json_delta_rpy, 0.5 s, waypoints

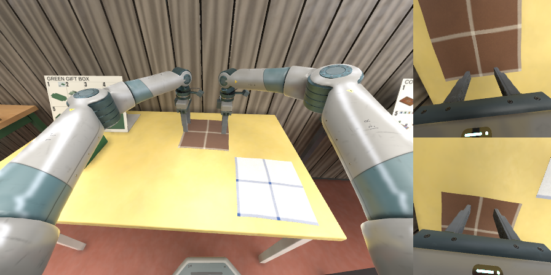R 738 -96 49, 0 0 -100, -100 10 0, 64. L 758 107 48, 0 0 -100, -100 10 0, 66. Base. Head 0 41. Camera 141 0 507, 75 0 -66, 0 -100 0

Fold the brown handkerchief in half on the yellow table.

{"right": {"position": {"x": 0.0, "y": 0.4, "z": -37.2}, "rotation": {"roll": 0.0, "pitch": -0.1, "yaw": 0.0}}, "left": {"position": {"x": -0.4, "y": 1.2, "z": -36.5}, "rotation": {"roll": 0.0, "pitch": -0.1, "yaw": 0.0}}, "base": {"forward": 0.0, "left": 0.1, "turn_left": 0.0}, "head": {"pan": -0.2, "tilt": 0.0}}
